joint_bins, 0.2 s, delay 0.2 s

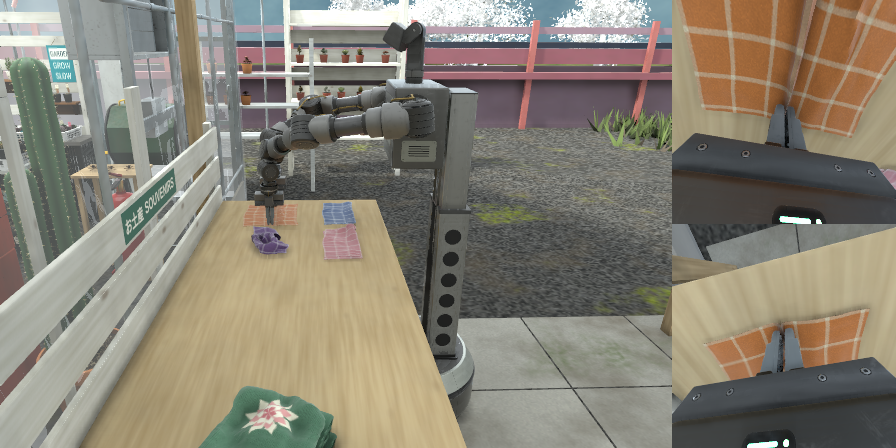R joints 83 19 -115 67 -62 4 47, 597 -227 813, 0 0 -100, -100 -6 0, 5. L joints 82 -13 -123 47 -62 15 -110, 582 -4 813, 0 0 -100, -100 -7 0, 2. Torso joints 773. Base. Camera 304 1778 1486, 1 -93 -36, -100 -1 0

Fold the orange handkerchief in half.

135 131 132 136 120 131 131 0 137 133 135 143 123 126 133 2 128 128 128 128
